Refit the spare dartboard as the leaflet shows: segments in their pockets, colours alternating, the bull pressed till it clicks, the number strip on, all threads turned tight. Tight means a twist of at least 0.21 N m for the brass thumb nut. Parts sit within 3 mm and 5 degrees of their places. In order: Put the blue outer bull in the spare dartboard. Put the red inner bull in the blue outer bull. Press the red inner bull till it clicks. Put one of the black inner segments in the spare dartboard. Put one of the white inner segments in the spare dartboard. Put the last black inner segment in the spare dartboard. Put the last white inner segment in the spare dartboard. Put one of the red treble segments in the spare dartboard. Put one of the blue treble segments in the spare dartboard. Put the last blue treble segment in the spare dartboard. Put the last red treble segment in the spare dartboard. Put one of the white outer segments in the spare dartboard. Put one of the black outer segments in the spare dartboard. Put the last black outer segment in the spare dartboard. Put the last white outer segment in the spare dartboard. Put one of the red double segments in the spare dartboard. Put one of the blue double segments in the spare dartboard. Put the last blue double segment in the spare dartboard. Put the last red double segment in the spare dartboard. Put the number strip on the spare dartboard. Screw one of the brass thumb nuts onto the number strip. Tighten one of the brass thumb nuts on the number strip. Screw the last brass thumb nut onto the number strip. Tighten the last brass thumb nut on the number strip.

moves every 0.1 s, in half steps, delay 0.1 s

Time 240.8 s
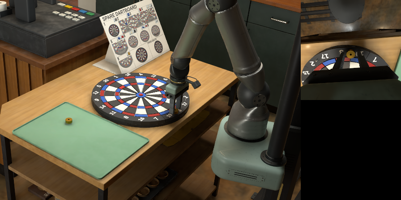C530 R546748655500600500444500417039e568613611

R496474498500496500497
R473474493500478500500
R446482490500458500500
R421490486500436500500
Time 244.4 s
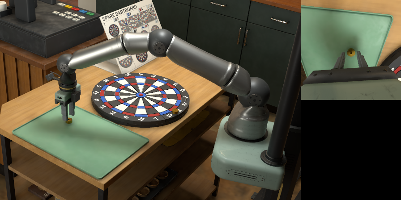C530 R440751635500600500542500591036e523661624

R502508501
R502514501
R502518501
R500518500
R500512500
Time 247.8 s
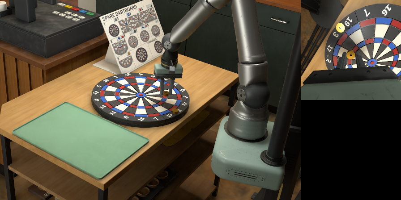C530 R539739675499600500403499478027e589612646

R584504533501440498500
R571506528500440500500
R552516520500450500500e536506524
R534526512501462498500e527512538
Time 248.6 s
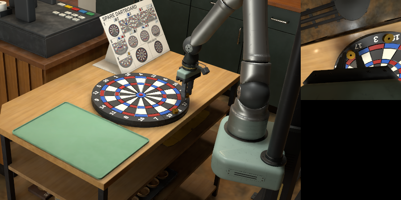C530 R559745683500600501431501428027e603613653

hold
R498504499
R498506499e505506513
R500508500e510508517
R502508501
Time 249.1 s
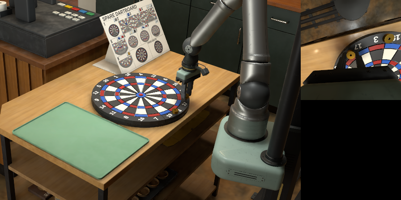C530 R559746682500600501431501428027e603613655

R500508500
R500508500
R500506500
R498504499
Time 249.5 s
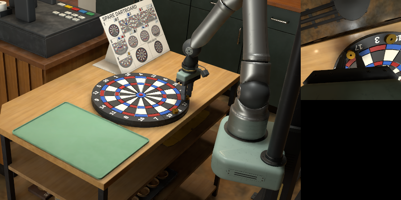C530 R559748682500600500431501428027e604615657

hold
hold
R500504500499548502500
R500504500499596502500
R498504499500612500500
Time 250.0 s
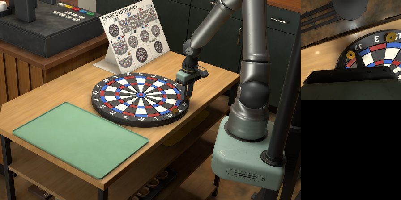C530 R559748682500600500421500439026e603614656

R498504499500616500500
R498504499500616500500
R498504499500616500500
R498504499500616500500
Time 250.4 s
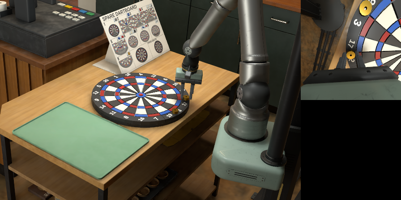C530 R559748682500600500402500519026e597613652

R498504499500614500500
R498504499500614500500
R497504501500616500500
R497504501499616502500
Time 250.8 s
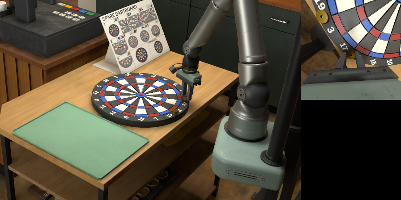C530 R559748682500600500451500587026e592612648

R497502501499616502500
R497502501500616500500
R497502501500616500500
R497502501500616500500
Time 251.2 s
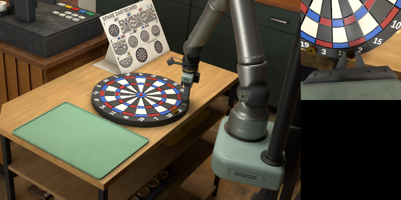C530 R559748682500600500536500593026e587612644

R497502501500616500500
R497502501500616500500
R497502501500616500500
R497502501500616500500
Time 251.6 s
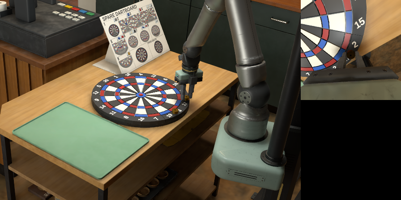C530 R559748682500600499594500533026e582612641

R497502501501616498500
R497502501501616498500
R499502502502614501500
R499502502502616501500
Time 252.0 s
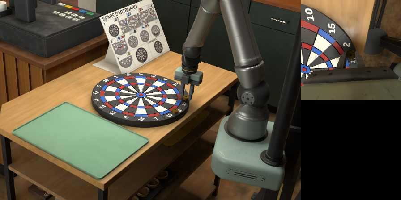C530 R559748682500600500586499449026e577613637

R499502502500616500500
R499502502500616500500
R499502502500614500500
R499502502500614500500
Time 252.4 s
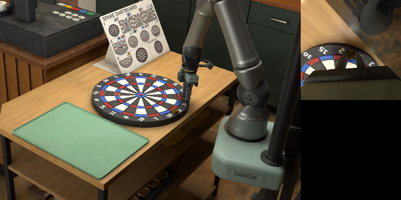C530 R559748682500600500516500401026e571614633

R500502500500614500500
R500502500501616498500
R500502500501608498500
R498502499500566500500
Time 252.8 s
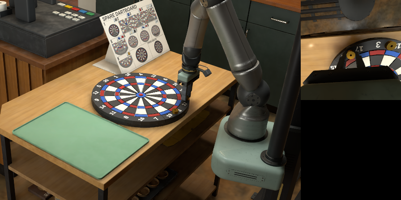C530 R559748682500600500435500424026e563617628

hold
R498502499500504500500
hold
hold
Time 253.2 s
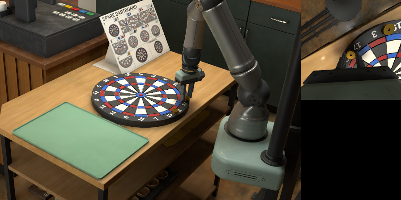C530 R559748682500600500415500447026e560618626

R498502499500498500510
R498502499500498500509
hold
hold
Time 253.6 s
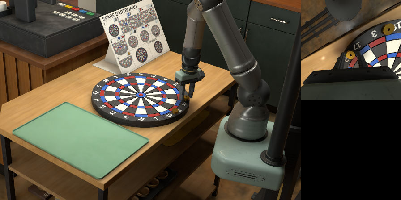C530 R559748682500600500415500447035e560619626

R500500500500492500500
R500500500500452500500
R500500500500408500500
R500500500500388500500
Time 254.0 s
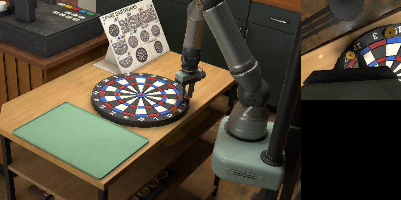C530 R559748682500600500425500434035e562618627

R500500500500384500500
R500498500500386500500
R500498500500386500500
R500500500500386500500
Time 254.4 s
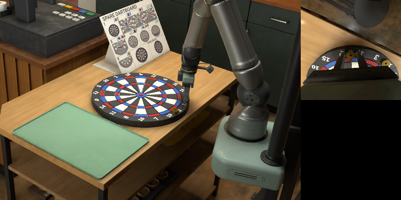C530 R559748682500600500502500400035e569615632

R500500500500386500500
R500500500500386500500
R500500500498386499500
R500500500498386499500
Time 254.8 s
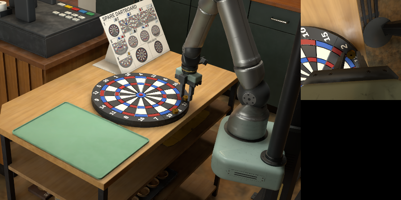C530 R559748682500600501578500437035e576613636

R500500500500386500500
R500500500499386502500
R500500500500386500500
R501500503500386500500
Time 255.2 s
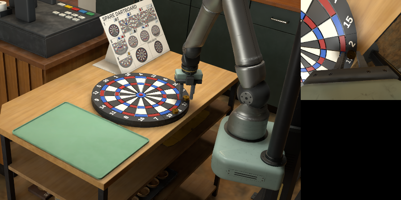C530 R559748682500600500598500520035e581612640

R500500500500386500500
R500500500500386500500
R501500498500384500500
R500500500500384500500
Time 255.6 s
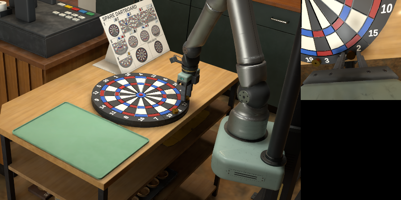C530 R559748682500600500548500588035e586612644

R500500500500386500500
R500500500500386500500
R500500500500386500500
R500500500500386500500
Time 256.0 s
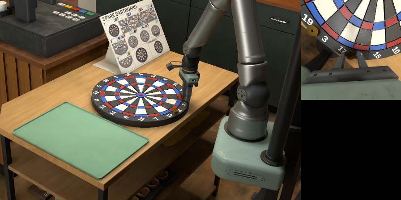C530 R559748682500600500463500593035e590612647

R500500500500386500500
R500500500500386500500e529504523
R500500500500384500500
R502500501500386500500
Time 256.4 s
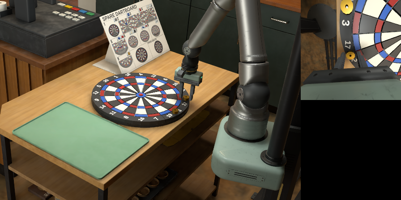C530 R559748682500600500405500531035e596613651

R500502500500394500500
R500500500499434502500
R500500500499478502481
hold
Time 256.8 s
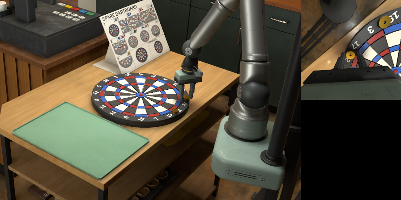C530 R559748682500600500408500460035e601614655

hold
hold
R498500499500508500500
R498500499500548500500
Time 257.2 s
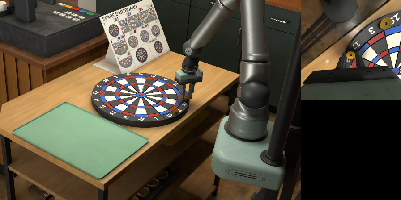C530 R559748682500600500409500459027e601614655

R498500499500592500500
R498500499500612500500
R498500499500616500500
R498500499500616500500
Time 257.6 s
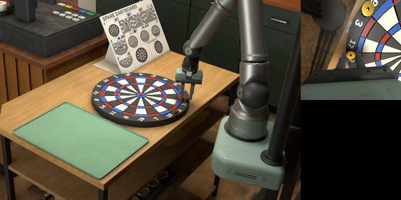C530 R559748682500600500400500505027e597613652

R498500499500616500500
R498500499500616500500
R497500501500616500500
R497500501498618499500
